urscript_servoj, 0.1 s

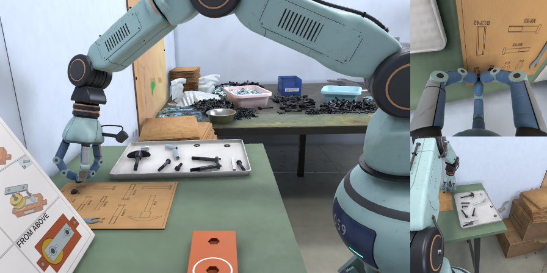R joints 25 48 66 25 54 -87, 599 -214 20, 20 21 -96, 63 72 29, 8, tips 0 -11 132, 10 6 132, -11 6 133. Torso joints 206. Base. Camera 416 561 351, -14 -94 -30, -99 16 -3
servoj([0.4332, 0.8354, 1.1593, 0.4393, 0.9339, -1.5268])
rq_move(241)
set_thumb([0.000, -0.011, 0.132])
set_index([0.010, 0.006, 0.132])
set_middle([-0.011, 0.006, 0.133])
set_torso([0.206])
set_base([0.000, 0.000, 0.0000])

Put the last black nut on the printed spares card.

servoj([0.4329, 0.8474, 1.1639, 0.4480, 0.9167, -1.5398])
rq_move(255)
set_thumb([0.000, -0.008, 0.130])
set_index([0.005, 0.003, 0.129])
set_middle([-0.007, 0.003, 0.130])
set_base([0.000, 0.000, 0.0001])
